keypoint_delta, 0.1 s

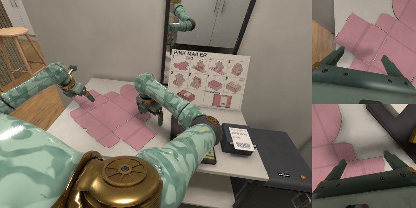R 0 544 572, 11 98 13, 76 0 -65, 110. L -358 529 695, 17 89 43, 93 -1 -37, 110. Base. Camera 597, 3 63 78, 100 -5 0

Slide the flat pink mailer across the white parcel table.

R499504500531499474470499526 L505507512466496522541495494 B500500500
